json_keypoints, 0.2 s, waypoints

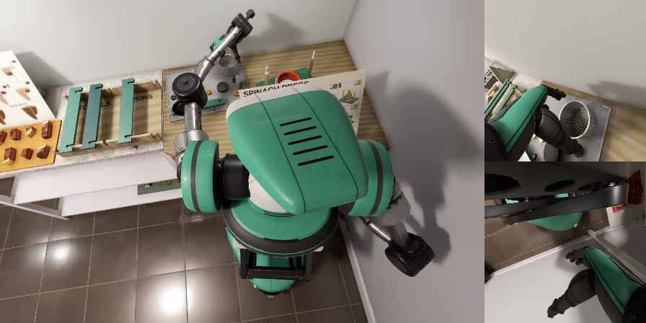R 37 -255 725, -67 -58 -46, 40 23 -89, 96, tips 15 -12 123, 21 106 124, 4 106 125, -13 107 122, -28 104 102. L 684 211 954, -1 -1 -100, -44 -90 1, 96, tips 15 12 123, 24 -104 125, 6 -107 125, -10 -40 68, -22 -39 63. Base. Camera -177 43 1778, 39 9 -91, 4 -100 -8
{"right": {"points": [117.3, -184.8, 779.9, 13.5, -268.3, 776.8, 59.9, -241.6, 673.9], "thumb": [15.0, -12.0, 123.1], "index": [21.1, 105.7, 124.2], "middle": [4.0, 106.3, 125.3], "ring": [-12.5, 106.7, 121.6], "little": [-28.1, 104.4, 102.2]}, "left": {"points": [685.0, 212.5, 1073.9, 658.5, 159.4, 954.6, 709.3, 263.6, 953.3], "thumb": [15.3, 12.1, 122.8], "index": [23.6, -103.8, 125.0], "middle": [6.0, -106.5, 125.2], "ring": [-10.3, -40.2, 67.6], "little": [-21.7, -38.7, 63.4]}, "base": [0.0, 0.0, 0.000]}

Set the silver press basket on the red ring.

{"right": {"points": [117.3, -184.9, 779.9, 13.5, -268.4, 776.7, 59.9, -241.6, 673.8]}, "left": {"index": [23.4, -105.7, 124.4], "middle": [5.4, -106.5, 125.2], "ring": [-10.3, -40.2, 67.0], "little": [-21.3, -38.3, 60.8]}}
